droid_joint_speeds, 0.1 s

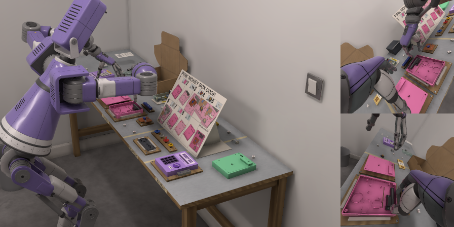R joints 116 9 -97 87 81 -46 15, 484 167 95, -6 1 -100, 38 92 -1, 20, tips 15 22 124, 15 71 126, 7 44 74, -10 40 66. L joints 69 107 -45 129 95 -41 3, 401 337 171, 0 0 -100, -90 43 0, 96, tips 15 12 123, 21 -106 124, 4 -106 125, -13 -107 122. Torso joints 375. Base. Camera -375 -1980 1122, 40 81 -44, 89 -45 0

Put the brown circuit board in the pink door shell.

[0.11, 0.03, -0.04, 0.30, -0.55, -0.16, 0.77, 0.79, 0.000, 0.000, 0.000, 0.000, 0.000, 0.000, 0.000, 0.000, 0.000, 0.000, 0.000, 0.000, -0.01, -0.01, 0.00, 0.00, -0.01, 0.00, 0.01, 0.00, 0.000, 0.000, 0.000, 0.000, 0.000, 0.000, 0.000, 0.000, 0.000, 0.000, 0.000, 0.000, 0.002, 0.000, 0.000, 0.00]
